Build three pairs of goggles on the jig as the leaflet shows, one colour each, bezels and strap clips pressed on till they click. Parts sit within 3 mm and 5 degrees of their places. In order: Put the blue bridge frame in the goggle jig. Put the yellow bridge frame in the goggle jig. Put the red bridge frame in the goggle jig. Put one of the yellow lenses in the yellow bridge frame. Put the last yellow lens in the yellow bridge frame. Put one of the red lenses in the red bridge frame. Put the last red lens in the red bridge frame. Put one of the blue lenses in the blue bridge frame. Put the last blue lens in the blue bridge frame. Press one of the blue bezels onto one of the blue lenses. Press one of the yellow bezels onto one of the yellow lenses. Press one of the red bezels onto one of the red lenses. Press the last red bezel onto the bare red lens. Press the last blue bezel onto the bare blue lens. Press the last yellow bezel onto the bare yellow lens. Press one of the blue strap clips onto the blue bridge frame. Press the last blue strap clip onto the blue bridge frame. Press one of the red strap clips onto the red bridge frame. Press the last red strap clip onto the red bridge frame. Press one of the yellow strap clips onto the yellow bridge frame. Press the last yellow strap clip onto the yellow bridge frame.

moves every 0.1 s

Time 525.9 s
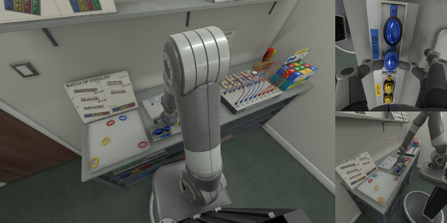C551 R505678360497600506460493591033t500470657i530595676m500527660r470594676e516526303

R500495500
hold
hold
hold
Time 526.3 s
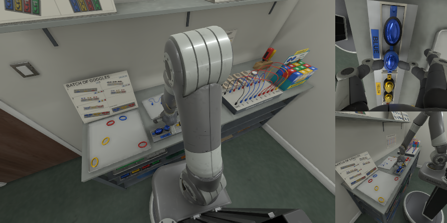C551 R505676360497600506460494591033t500470658i530595676m500527661r470594676e516525302

R500502500t500505498m500491496
R500504500t500500499m500499500e495502502
Rt500498500m500502500
R499498499t500497500m500503500
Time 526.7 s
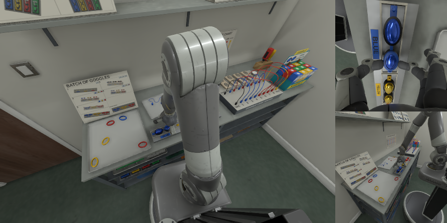C551 R505677360497600506460494591035t500469657i530595676m500527661r470594676e515526303

R494490498500499500500t500496500m500505500
R485483497500498501500t500496501i500513493m500505500r500513494
R469485494500494501500i500520489m500503499r500520489
R455492491499491501500i500520488r500517490
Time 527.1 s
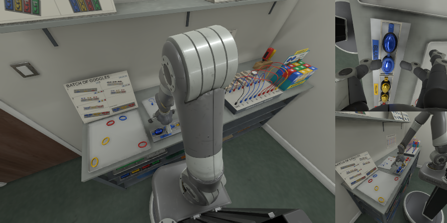C551 R494671358496600506454493589043t500466658i530609669m500532660r470608669e515524297

R449497490498490502500t500499500i500517488r500516489
R448499490498489503500i500511491r500511492
R449499489499489503500i500508494r500509493
R448500490499489502500r500506495
